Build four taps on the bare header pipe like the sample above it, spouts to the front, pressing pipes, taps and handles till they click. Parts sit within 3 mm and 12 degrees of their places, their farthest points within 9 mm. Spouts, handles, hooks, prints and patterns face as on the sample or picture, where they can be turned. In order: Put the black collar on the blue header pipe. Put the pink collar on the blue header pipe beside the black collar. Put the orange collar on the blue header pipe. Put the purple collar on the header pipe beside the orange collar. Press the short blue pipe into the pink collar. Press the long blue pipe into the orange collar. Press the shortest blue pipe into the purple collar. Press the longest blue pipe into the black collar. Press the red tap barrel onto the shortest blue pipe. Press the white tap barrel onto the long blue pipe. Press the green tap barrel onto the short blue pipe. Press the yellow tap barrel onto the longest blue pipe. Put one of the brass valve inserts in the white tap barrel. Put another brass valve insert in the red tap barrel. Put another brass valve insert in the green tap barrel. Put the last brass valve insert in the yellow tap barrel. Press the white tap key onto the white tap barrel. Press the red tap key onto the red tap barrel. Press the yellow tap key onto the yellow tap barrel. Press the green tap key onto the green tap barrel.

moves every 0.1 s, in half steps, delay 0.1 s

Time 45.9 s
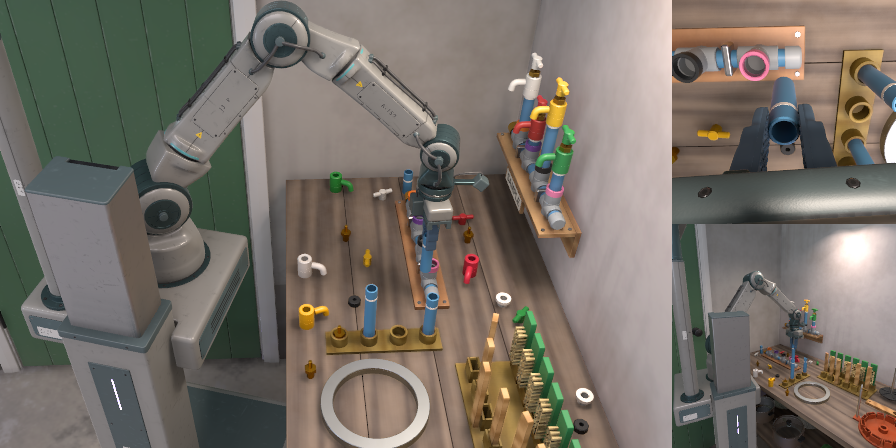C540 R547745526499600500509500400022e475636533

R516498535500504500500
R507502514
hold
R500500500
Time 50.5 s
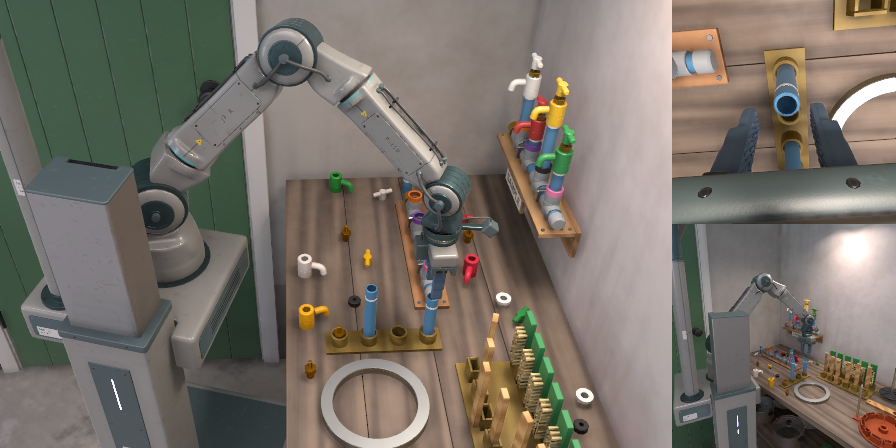C540 R547749495500600500506500400041e481638521

R500500500
hold
R500502500
R500514500
R500530502
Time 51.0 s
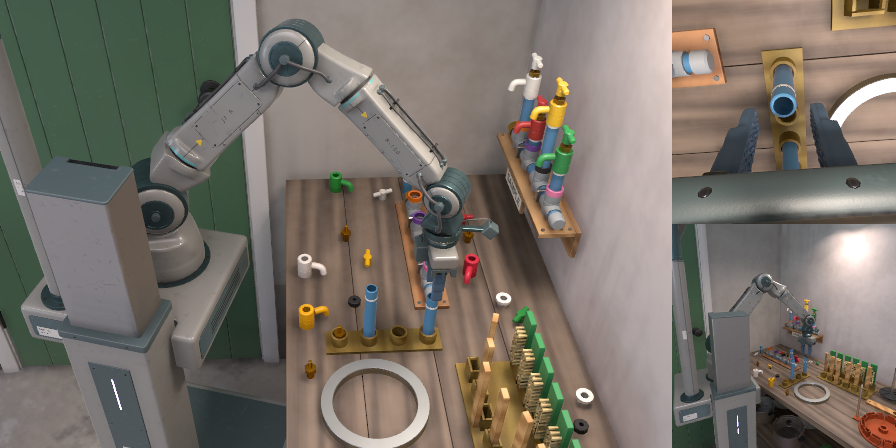C540 R547749495500600500506500400041e481638521

R500540500
R500542500
R500532500
R498522500
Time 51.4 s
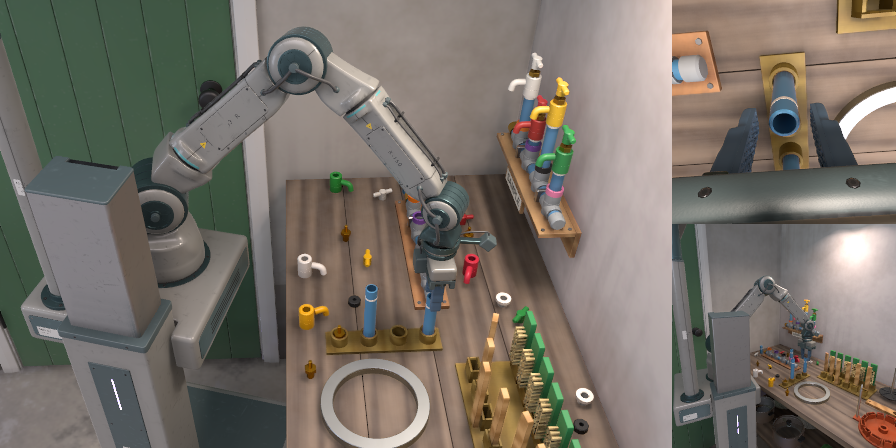C540 R547757495500600500505500400041e484641520

hold
hold
R500500502
R500500502500500500460
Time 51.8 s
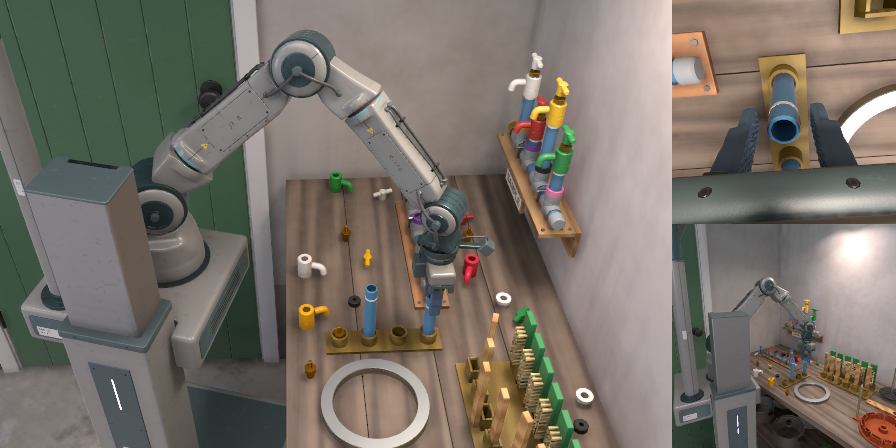C540 R547759495500600500505500400041e485643520

hold
R500500500
hold
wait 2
R500484500
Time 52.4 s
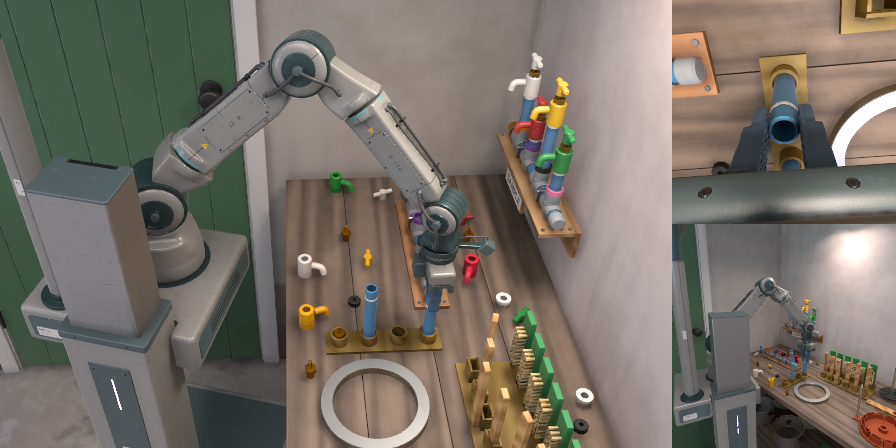C540 R547759495500600500505500400022e486643520

R500464500
R500434502
R498410506
R499396518
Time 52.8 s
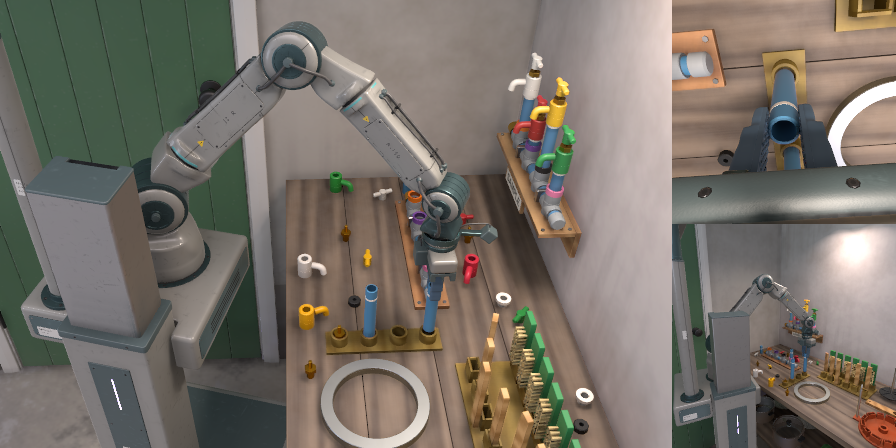C540 R547749495500600500506500400022e482639521

R498398536
R499412560
R498430580
R497452598
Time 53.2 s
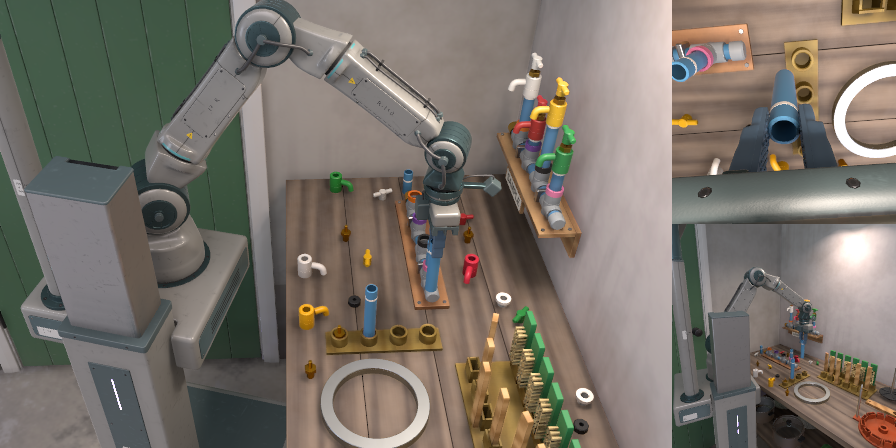C540 R546729505500600500506500400022e472631524

R494468606
R496478610
R496482612
R496488612
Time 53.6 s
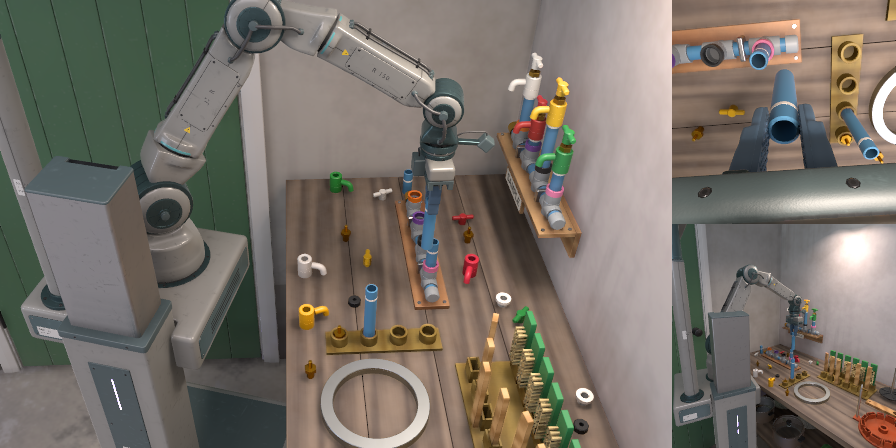C540 R546722531500600500506500400022e465628534

R496494612
R498500612
R498504612
R498512610
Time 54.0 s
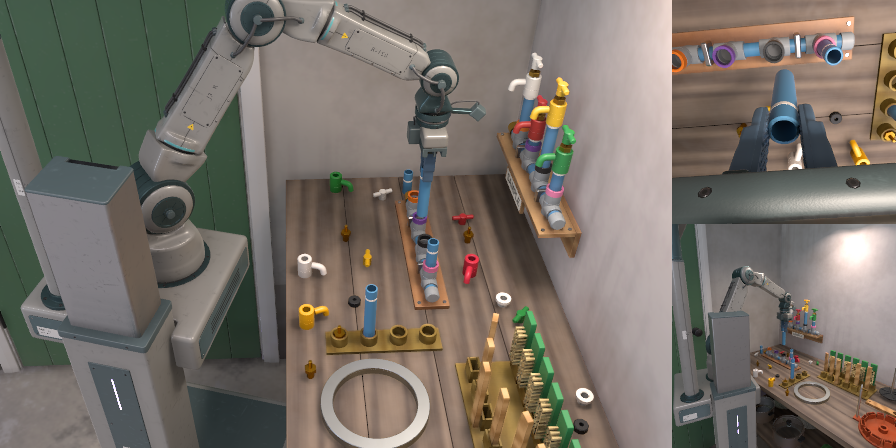C540 R545721555500600500506500400022e464631543

R498520610
R500534606
R504542602
R505548596
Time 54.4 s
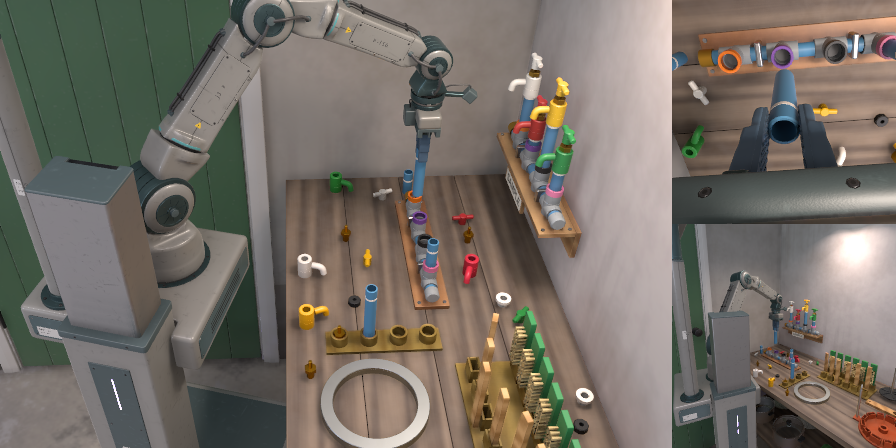C540 R545727575499600499506499400022e466636551

R503548588
R503540562
R502528536
R503514514
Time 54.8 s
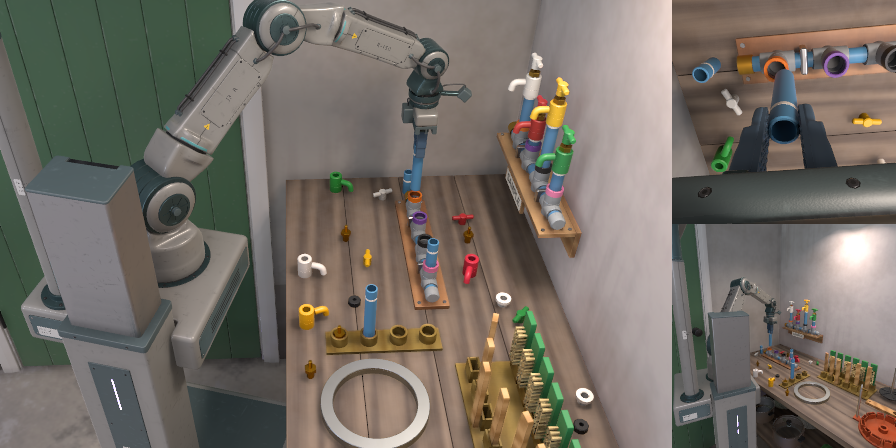C540 R546737592500600500506500400022e471646561

hold
R500500500
hold
R498500500
R500510502
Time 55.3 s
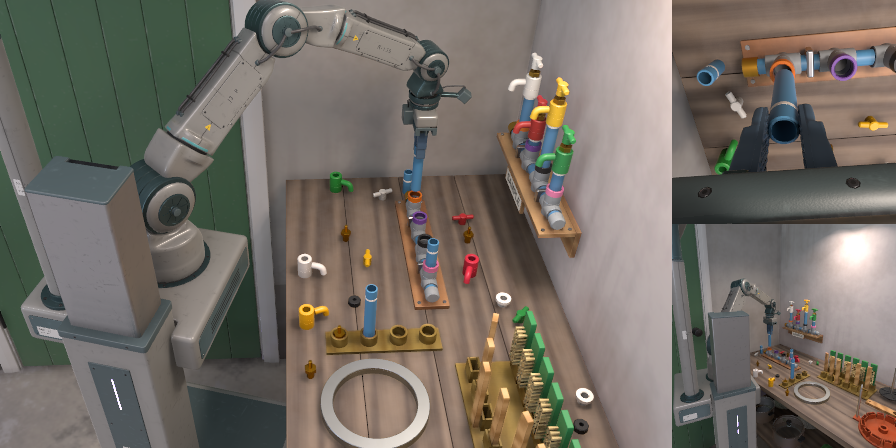C540 R547737592500600500506500400022e471646561

R500520504
R500524504
R500522502
R500522500
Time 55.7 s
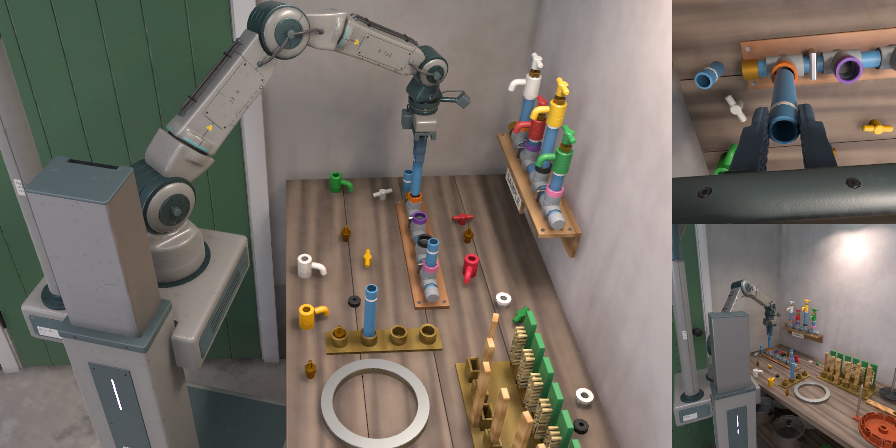C540 R547741593500600500506500400022e472648562

R500522500
R500520500
R500520500
R500520500
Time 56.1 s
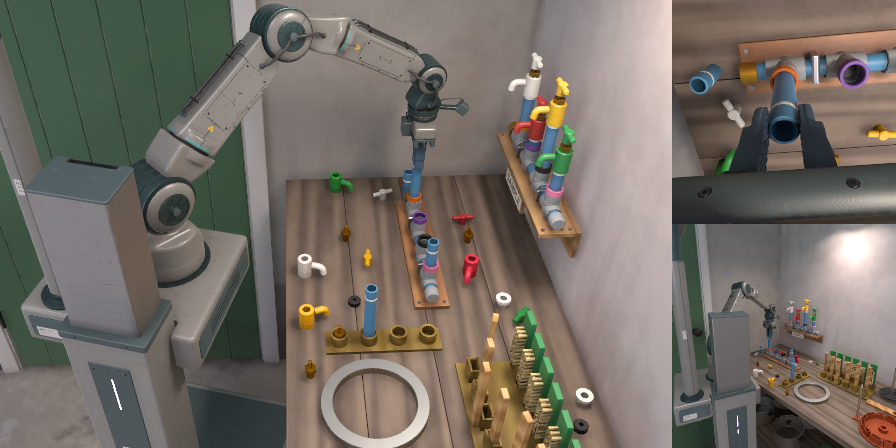C540 R547746593500600500506500400022e473650563

R500522500
R500520500
R500520500
R500522500
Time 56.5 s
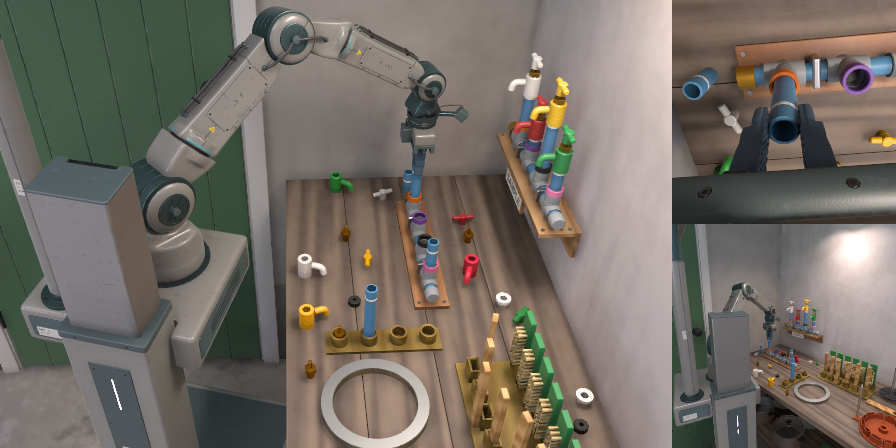C540 R547750593500600500506500400022e474651564

R500530502
R500532502
hold
hold
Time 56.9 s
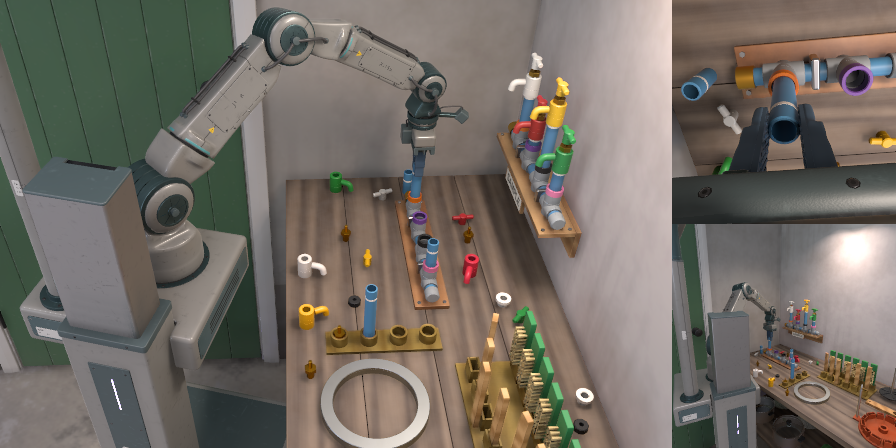C540 R547750592500600500506500400022e475652564

R498516504
R498504504
R500500504
R498500504500500500514
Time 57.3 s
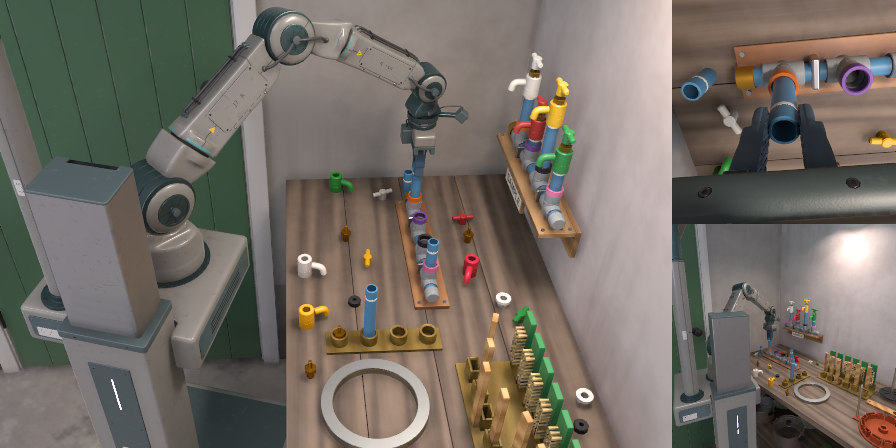C540 R547750592500600500505500400022e474651564

hold
hold
hold
R502496498
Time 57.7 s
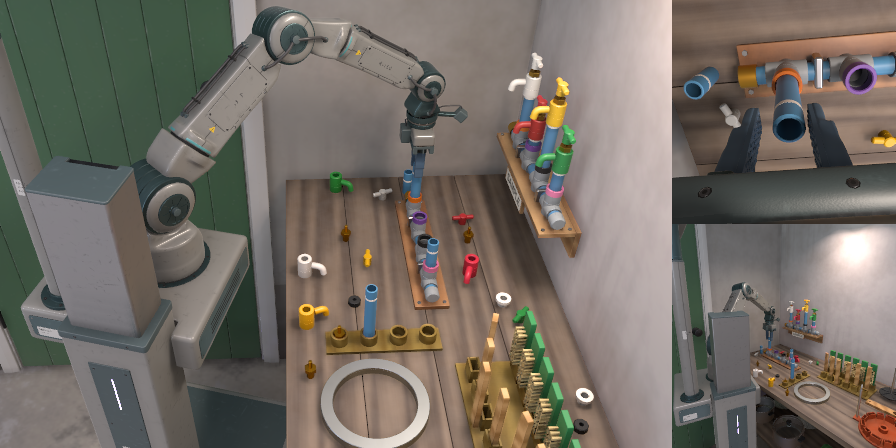C540 R546750593500600500506500400036e474651564

R500484498
R500468502
R501458512
R502460530
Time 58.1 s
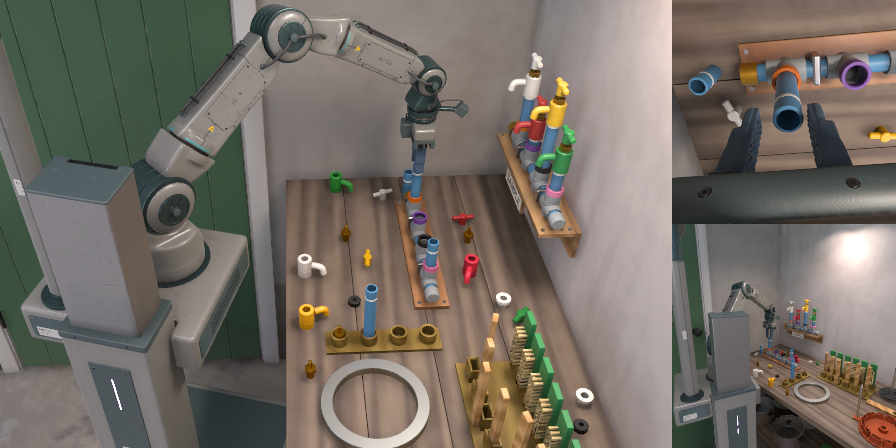C540 R547744594500600500506500400036e473649563

R503482562
R501510590500500500504
R495540598
R487558587
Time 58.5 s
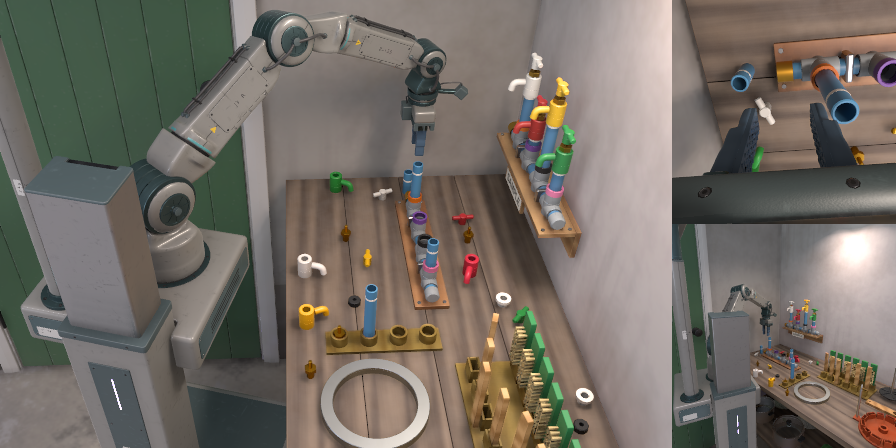C540 R547745610500600500506500400040e474658571

R487578561
R490590538
R495576516
R498548506
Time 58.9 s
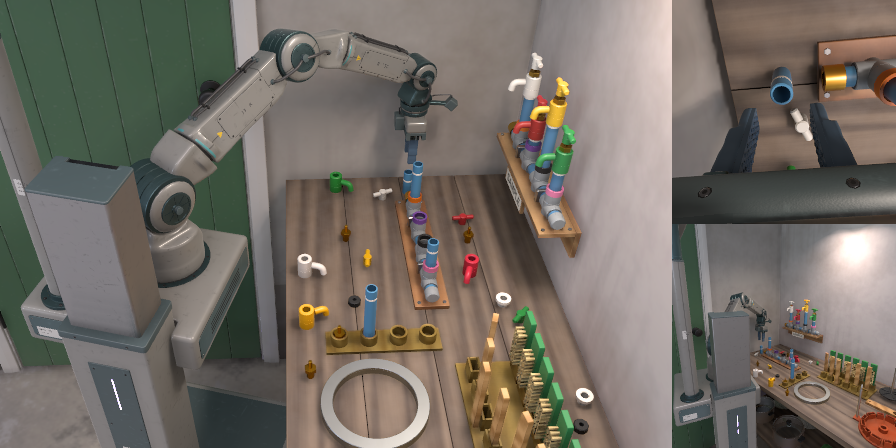C540 R545762620500600499506499400040e476669577

R500522500
hold
hold
hold
R500516498
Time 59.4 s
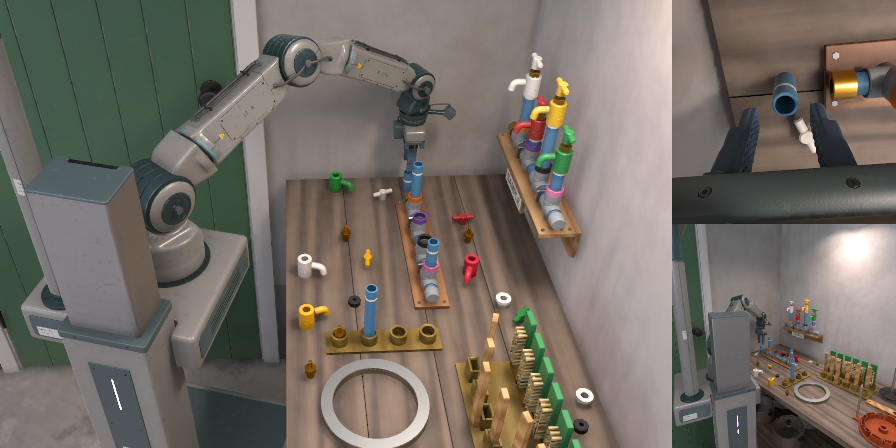C540 R545765620500600500506500400040e477671577

R500532498
R500540498
R500538500
R500532500
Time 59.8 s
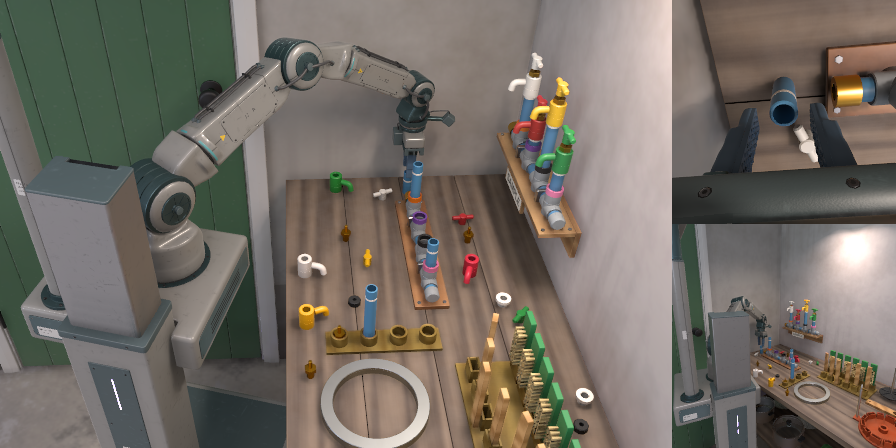C540 R545771620500600500505500400040e478675578

R500522500
R500510500
hold
hold
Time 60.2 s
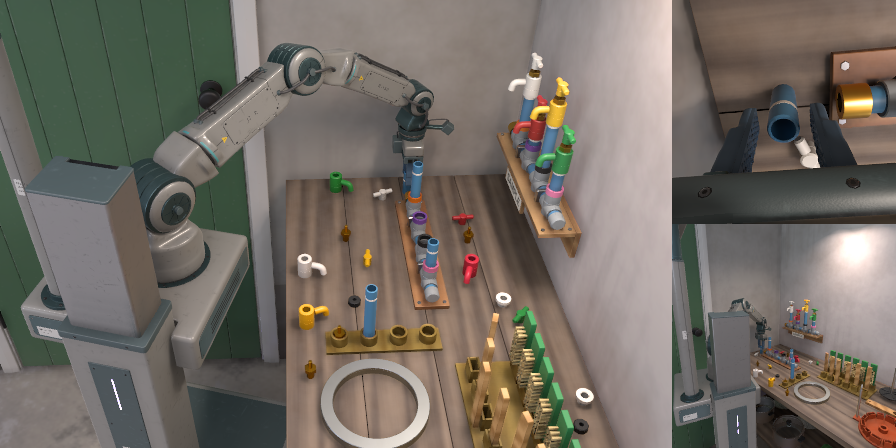C540 R545775620500600500506500400040e478676579

R500500500500500500460
hold
hold
hold
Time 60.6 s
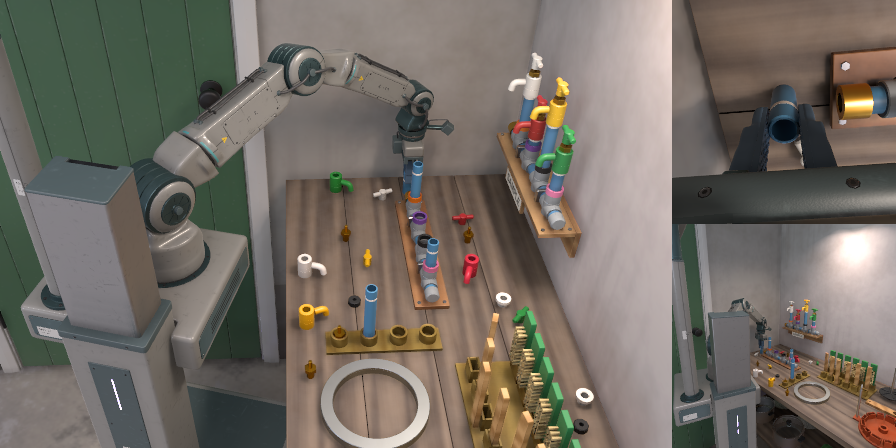C540 R545775620500600500506500400022e478676579

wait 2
R500486500
R500468500
R500438498
R500416496
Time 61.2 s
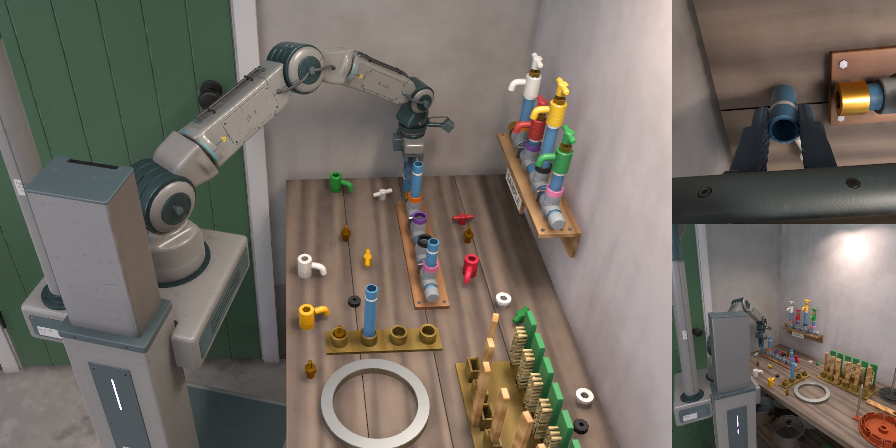C540 R545772620500600500506500400022e478675578

R500400492
R501398486e479448485
R504400470
R502408456
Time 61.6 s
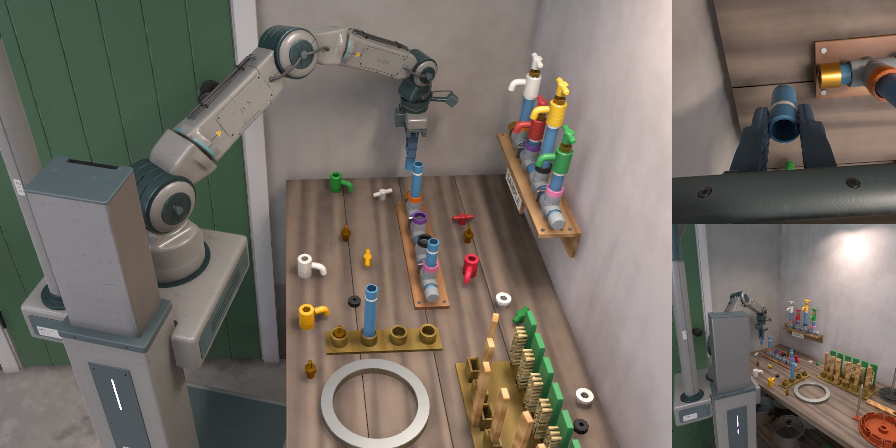C540 R545752618500600500506500400022e474664575

R503416438
R500428426
R501444414
R501462406
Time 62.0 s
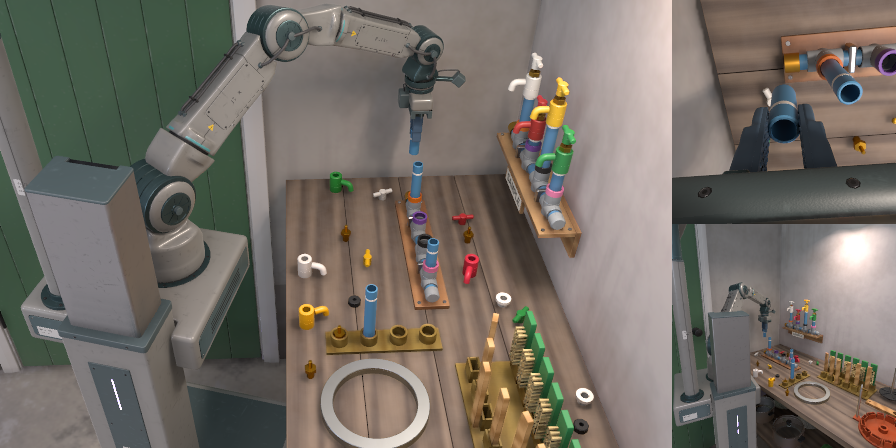C540 R545734606500600500506500400022e470650567

R505484400
R509508400
R511536410
R510560424
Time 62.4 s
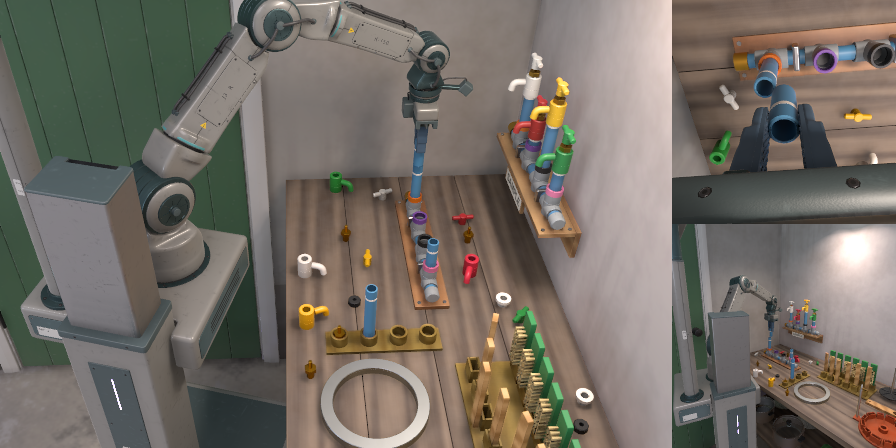C540 R546730585500600500506500400022e469641557

R507578448
R504584470
R503566488
R500542496
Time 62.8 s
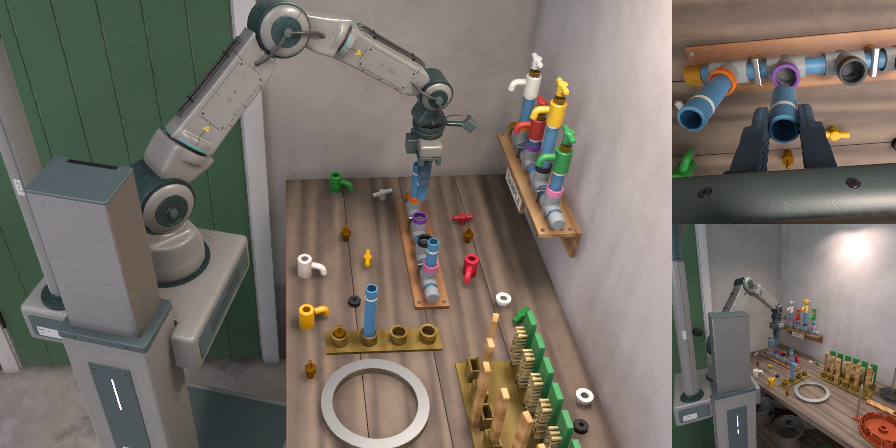C540 R548746573500600500505500400022e473644555

R498520498
R500506500
hold
hold
